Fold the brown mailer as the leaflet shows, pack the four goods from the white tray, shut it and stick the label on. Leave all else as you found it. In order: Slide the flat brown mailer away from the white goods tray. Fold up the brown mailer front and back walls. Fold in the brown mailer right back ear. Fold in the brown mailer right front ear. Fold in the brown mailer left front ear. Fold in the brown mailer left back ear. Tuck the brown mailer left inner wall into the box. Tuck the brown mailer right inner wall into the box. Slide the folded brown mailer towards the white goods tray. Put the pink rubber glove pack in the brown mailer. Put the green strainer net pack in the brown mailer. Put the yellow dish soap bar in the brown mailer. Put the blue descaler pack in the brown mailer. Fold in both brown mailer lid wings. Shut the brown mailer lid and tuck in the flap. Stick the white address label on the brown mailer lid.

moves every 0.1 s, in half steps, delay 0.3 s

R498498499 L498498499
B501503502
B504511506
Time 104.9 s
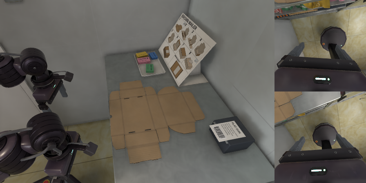C545 R448632296500600500497500400110e383584234 L419623351500600500497500400110e331571338

B509522511
B513532517
B516541522
B518548526
B520553529
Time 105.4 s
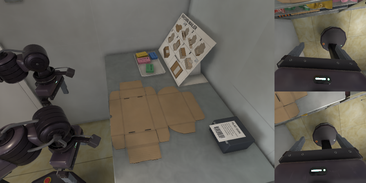C545 R451632306500600500500500400110e388584244 L420623360500600500500500400110e333571345

B521556530
B521556530
B520554529
B518550527
B516544524
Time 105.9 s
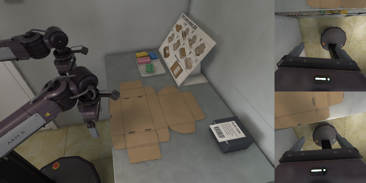C545 R460632351500600500512500401110e403584276 L422623401500600500512500401110e337571371

B514536520
B511527515
B507516509
B503506503
hold
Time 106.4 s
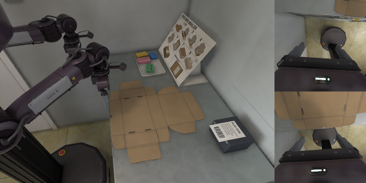C545 R462632378500600499519499402110e412584302 L421624425500600499519499402110e338571392

hold
R498500499 L498500499
hold
hold
hold
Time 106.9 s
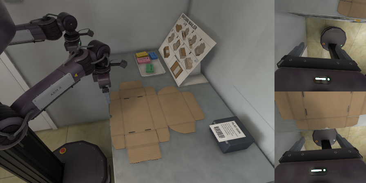C545 R462632378500600500520500402110e413584304 L421623426500600500520500402110e338571393

hold
hold
hold
hold
R504500498500502500500
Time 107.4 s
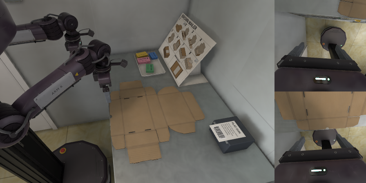C545 R462632379500600500520500402110e413584304 L421623426500600500520500402110e339571393

R512502491499510497500
R525506482501518494500
R540510472502526492500
R551510465503536490500
R561512457505544487500
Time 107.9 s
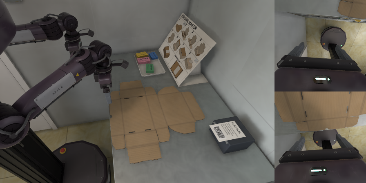C545 R465633378502600500513499401110e414584303 L421624427500600500520500402110e339571393

R567512449506548485500
R576510443506554485500e512500468
R581506439509558485500e515500463
R584504429515562483500e516498461
R583500428516560484500e515496463
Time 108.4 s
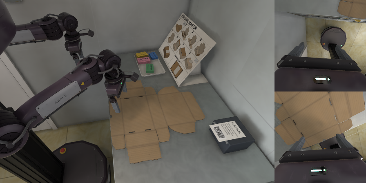C545 R483636366513599501472505404110e417584297 L421623426500600500520500402110e339571393

R580494429518560485500e514496464
R574490430521558485500e513496466
R569486432520554486500e513494466
R561484436521548489500e514492469
R554484441521544489500e512492472
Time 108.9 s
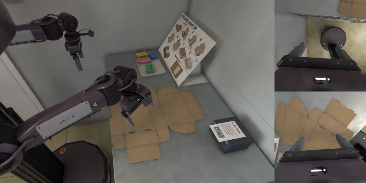C545 R505636347529596504426525437110e421583287 L421623426500600500520500402110e339571393

R542484448519538492500e510494476
R535484458516530493500e510494480
R527486467512524496500e509496485
R516490477509516496500e506496490
R506494490504508498500
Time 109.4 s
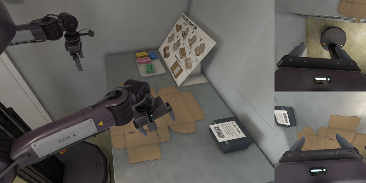C545 R521632332540591507411541478110e423581280 L421623426500600500520500402110e339571393

hold
R498498499
hold
hold
hold
hold
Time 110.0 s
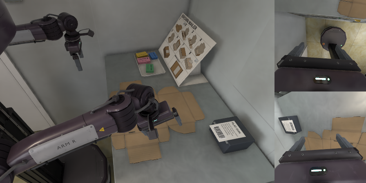C545 R522631329542591507411542484110e424581278 L421623426500600500520500402110e339571393

hold
R497498501
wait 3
R498498499 L503500499
L514502499502506497500
L533504499504512493500
L556506496508520491500
L579506493510528487500e536526533
L598506489512534484500e546528532
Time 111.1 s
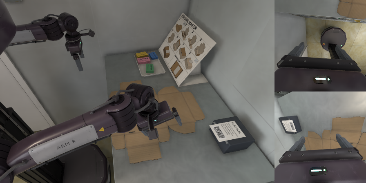C545 R522631329542591507411542484110e424581278 L424624426501600501517501401110e340572394

L616504481514540480500e555530540
L629500475518546478500e564528550
L636494467520552475500
L636492460520556475500
L634490454520558475500e585514560
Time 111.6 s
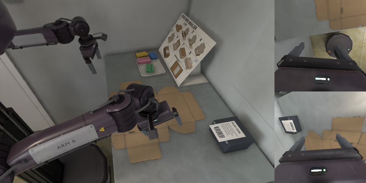C545 R522631329542591507411542484110e424581278 L454626422519598511482514403110e353580407

L625492454521558477500e589506562
L609496458520558482500e586496563
L592500467520556486500e584486562
L573506479517552491500e580476562
L556510496516548496500e575470559
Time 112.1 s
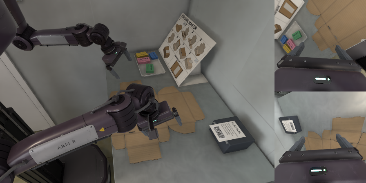C545 R522631329542591507411542484110e424581278 L489625411545589512441539430110e376582425

L541514513517542503500e569466555
L527516528515536506500e564462550
L517514538513528510500e553460543
L508512545510522511500e544462536
L503508546508516510500e535468530
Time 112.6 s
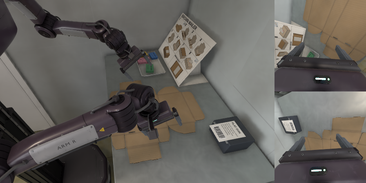C545 R522631329542591507411542484110e424581278 L503628411550586507420549464110e395573441

R497498498 L499504541508510510500e528474524
L497502533507506509500e521480515
L496500519502504504500e514488508
L497498505502502501500
L498498499
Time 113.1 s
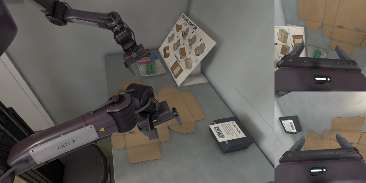C545 R522630330542591507411542484110e423581278 L505630423543590507412543482110e403565449

hold
L498498499
hold
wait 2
L497496498
hold
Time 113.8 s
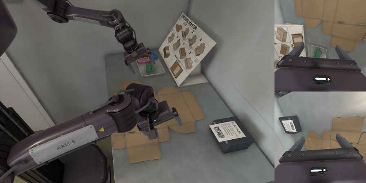C545 R522630329541591507411542484110e423581278 L505631425542591508411542484110e404564450

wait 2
R498502499 L498502499
R498514499e506512501 L498512499e504514498
R498530499e505530503 L497528498e504532498
R498540499e503540502 L497540498e504542498
R498540499e503540502 L498542499e504542498
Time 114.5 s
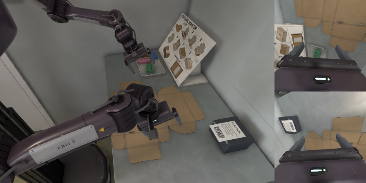C545 R522633329541591507411542484110e424582278 L505633424542591508411542484110e404565450

R498534499e503538502 L498534499e505538499
R498518499e504524505 L498518499e505524499
hold
hold
hold
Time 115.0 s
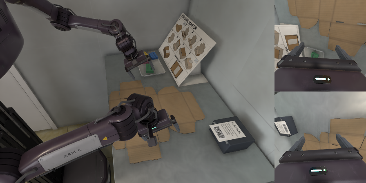C545 R522641330542591507411542484110e423592278 L505642424542591508411542484110e404575450

hold
R498500499500500500490 L498500499500500500490
R498506499 L498506499
R500514500500500500469 L500514500500500500469
R502522501 L500522500
R502528501501500498460 L502528501500500500460
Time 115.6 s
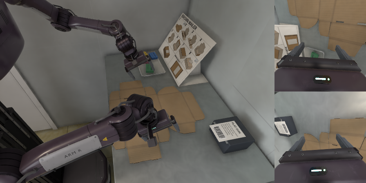C545 R522642330541591507411542484110e424592278 L505642424542591508411542484110e404575450

R502532501501500498460 L502532501500500500460
R502532501500502500460 L503530502500500500460
R502532501500502500464 L502530501500500500466
R500532500500500500460 L502532501500500500460
R500532500500500500472 L502532501
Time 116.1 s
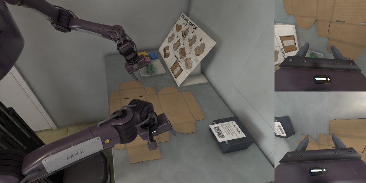C545 R523649330542591507411542484067e425591277 L506649425541591508411542484064e404576449

R502530501501500498476 L502530501499500497479
R502528501 L500528500
R500526500500500500495e514496504 L499526502500502500495
R497522501e512496503 L499522502
R497518498 L498520499
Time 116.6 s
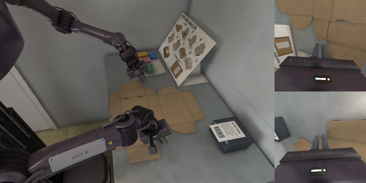C545 R524658330542590507411543485004e427591278 L507658425542591507411542484004e406577447

R497514501 L497514498
R498510499 L497508498
L497508498
R498508499
hold
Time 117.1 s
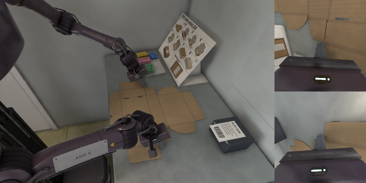C545 R524663331542591507411543485000e428590278 L507663426542591507411542485000e407578446

hold
R492506498 L490506497
R487506495 L484506492
R476506490 L472506488499498502500
R464506486 L458506484
R451506480501498503500 L445506479
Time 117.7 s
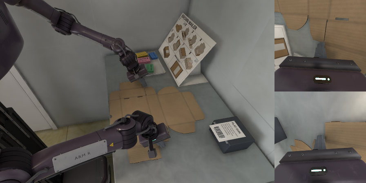C545 R524663331542590507411543485000e428591277 L507663426542590507411543484000e406578446

R446506477 L442506480501500503500
R450508479498498503500 L445508479
R453510481498498503500e476498474 L447508480
R451510480 L445510479500498504500
R450510479498498503500 L442512480500498504500
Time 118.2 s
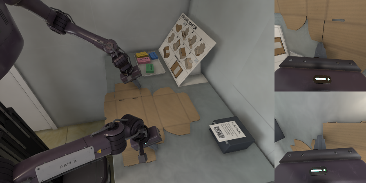C545 R514663327543590509411544484000e419591271 L496663421543590508412544483000e398578450

R448510478 L441510478
R448510478498498503500 L442512480
R453510481 L449512481501500503500
R463510485 L458512484
R472510488498498503500 L468512488
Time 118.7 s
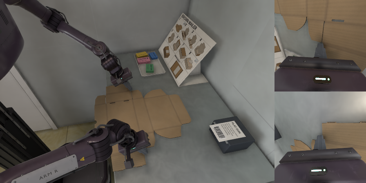C545 R502663322543590509412544483000e410590263 L483663416543590508412544482000e389577453

R477510491e496494491 L475512492499500506500
L482510494
L486510496
hold
hold
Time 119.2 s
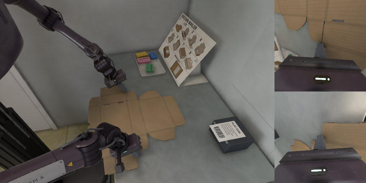C545 R497663320543590509412544482000e407588259 L478663414543590508412543481000e386576454

R492486498 L486490496500502500514
R493462496498496499514 L478470494499504497524
R500442500501484491507 L466454487497508486500
R502440504503472483509 L449452476494512478531
R505452503504468481500e502474457 L430466465492516470500
R503468502503470483500 L418480458493518465514
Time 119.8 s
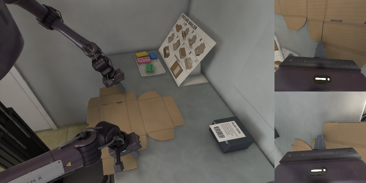C545 R496658320543590510413544479000e405587256 L475658413545589507413545482004e382572459

R505472503504470481500 L410488456492520463500
R507470504505466480509 L407488456490520462507
R507468504506462478500 L403486456490520459500
R506468506507462476504 L401486455491520457505
R504468505505462475500 L410494456491520460500
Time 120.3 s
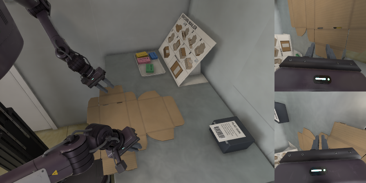C545 R498647321552581527431559458015e405580245 L454652403568572491427568491045e368562465

R502468504504462477505 L423504454491520460500
R504468505506460478500 L442522453491518460500
R504468505506460478505 L462538454492518463500
R502468504505462475500 L477540461492516470500
R500468504505462475504 L485532470493512480504
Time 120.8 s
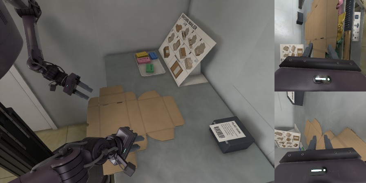C545 R500637322553566554468574441026e407571237 L430652390587538470459591495051e359568457

R500468504504460477500 L490518485497506489500
R500468504504460477505 L496508495
R500466504506462478500
R498468503506462478505 L499500502500500500497
R498468503504460477500
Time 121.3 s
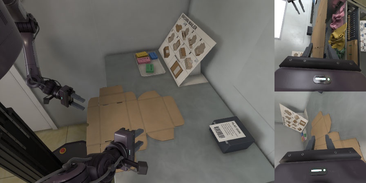C545 R500629323544553573505579439040e413565232 L426659383589521460475597494055e358578446

R497468505505460475504
R496468502505462475500
R496468502504462477505
R496468502504460477500
R495468501504460477504
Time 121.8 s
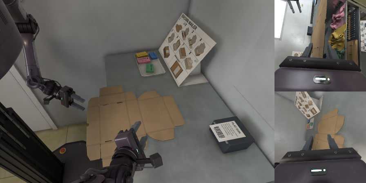C545 R500621324524541588543577453049e422561232 L426659383589521460475597494052e358578446

R495470501504460477500
R495470501504460477505
R495470501504462477500
R496470500504462477505
R496470500504460477500
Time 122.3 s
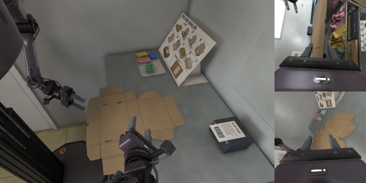C545 R500613324498534594572565478063e435558235 L426659383589521460474597494052e358578446

R496470500504460477500e574460535
R496476500504466481500e560454531
R497482498504476486500e547460523
R497488498501486491500
R496494500499494497505
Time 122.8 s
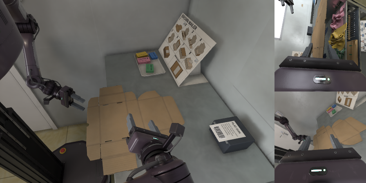C545 R499605324471533590587548510068e453549243 L426659383589521460474597494052e358578446

hold
hold
hold
R499500502500502500505
R497500501500502500497
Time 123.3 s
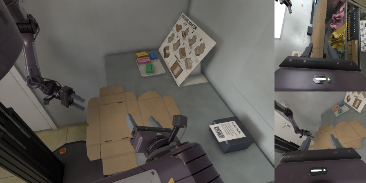C545 R499603324465533587588544519068e456546245 L426659383589521460475597494052e358578446

R496498500
hold
R497498501501498498507
hold
R499498502500500500500
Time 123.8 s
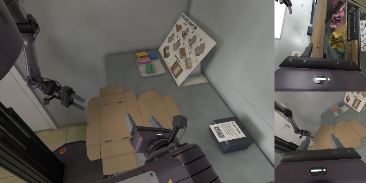C545 R499603324465533588588544518070e455546244 L426659383589521460475597494052e358578446

hold
hold
hold
L499500502
hold
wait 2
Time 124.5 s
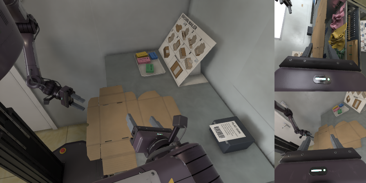C545 R499603324465533588588544519070e456546245 L426659383589521460474597494052e358578446

L508502495500500500503
L518504490500500500497
L531506483
R497500501 L540510480500500500492
L544510477
L543510479500500500491
L534508483
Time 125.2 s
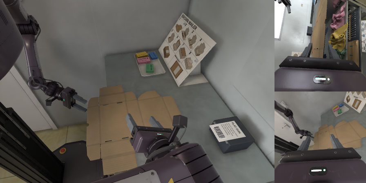C545 R499603324465533588588544519070e456546245 L432660380589521460475597494055e360581444

L523506488
hold
L501500498
hold
L497498501500500500460
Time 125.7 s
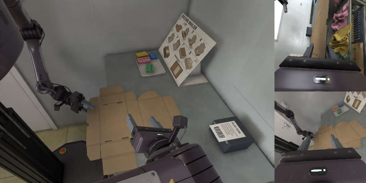C545 R499603324465533588588544519070e456546245 L441663376589521460475597494046e364584441

L499498502500500500460
L497500501500500500460
hold
hold
L500498500500500500468
hold
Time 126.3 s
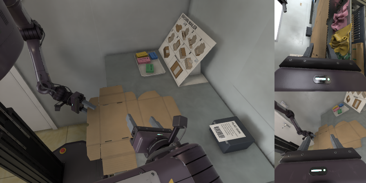C545 R499603324465533588588544519070e456546245 L441663376589521460474596494039e364584441

L497500501
hold
hold
hold
hold
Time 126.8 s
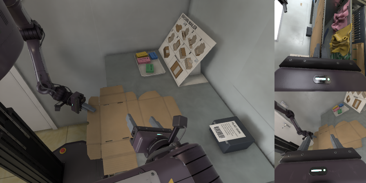C545 R499603324465533588588544519070e456546245 L441662376590521461475597494003e364584441

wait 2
L497506501
L499510502
L499516502
L502520501
L503524502
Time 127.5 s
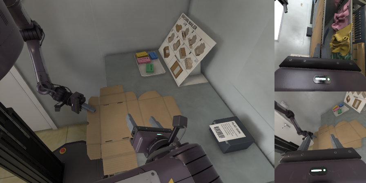C545 R499603324465533588588544519070e456546245 L441663376590520461476597495003e364585440

L505524503
L508524502
L510522503
L514522504
L516520505
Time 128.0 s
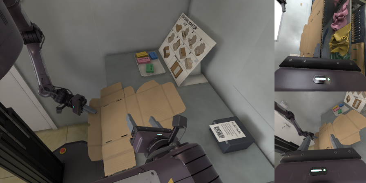C545 R499603324465533588588544519070e456546245 L442667376590519460477597494003e365587436

L516518505
L518514506
L516512505501500503500
L514508504
hold
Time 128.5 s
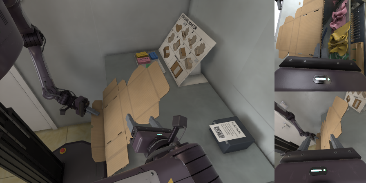C545 R499603324465533588588544519070e456546245 L445671376589520460476597494003e367589433

hold
hold
R505506508498500503496
R514516515498500508489e528494531
R519524527497500512500e540494547
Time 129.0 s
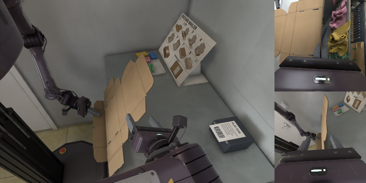C545 R499603324465533588588544519070e456546245 L446672377589520460476597495003e368589433

R519528535496500514480e539502556 L505502503
R504526544e523516539
R487522548498500503495e500524519
R481516540
R483510529
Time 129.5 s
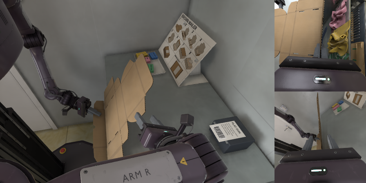C545 R503610333462532587583552518045e464547255 L447673377589521460475597495003e368589433

R490504517
hold
hold
R498498499500500500460
R497498501500500500460
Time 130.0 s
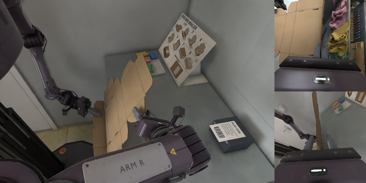C545 R500612338462532587583553517045e462550256 L446672377589520460475597495003e368589433

R497498501500500500460
hold
hold
R499500502500500500465
hold
hold
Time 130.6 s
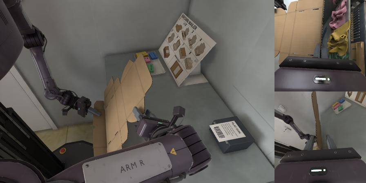C545 R500612338462532587583553517021e462550256 L446672377589521460475597495003e368589433

hold
hold
hold
hold
R485492498502500489500 L503498502498500508500
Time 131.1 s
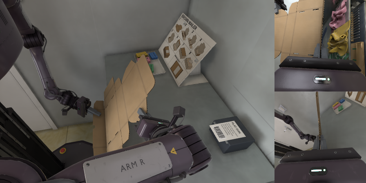C545 R500612338461532587583553518002e463550257 L446672377589520460476597495003e368589433

R471484494505500480500 L499494502497500517500
R465484493506500474500 L493484500495500527500e506470560
R468490495506500474500 L487476499493498535500e506458571
R485510498505500475500 L487468499490498543500
R501532503504500477500 L491462499487500548500
R500550504504498474500 L498458496485500545500
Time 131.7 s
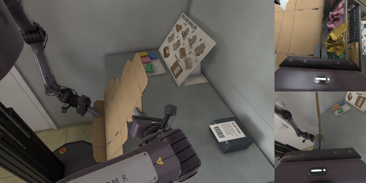C545 R495610337467534588590539519002e453551245 L445671377585533459460592492003e368583444

R486562503503498467500 L505458496487498537500
R464566497504498463500 L509462496488498523500
R449560493506498462500 L507474497494498510500
R442542491509498461500 L505486499
R442530491509498461500 L507498500500496496500
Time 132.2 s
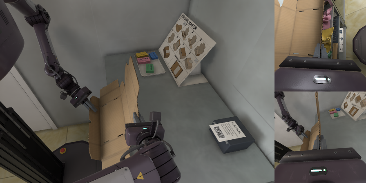C545 R493622336479537590598507519002e447555242 L442662376563563454425565486003e371570460

R445524490509498461500 L507506500501496491500
R448524490510498464500 L505508499501496491500
R450528491510498464500 L505508499501496491500
R452532490510496464500 L505508499502498489500
R457534490509496466500 L504508500502498489500
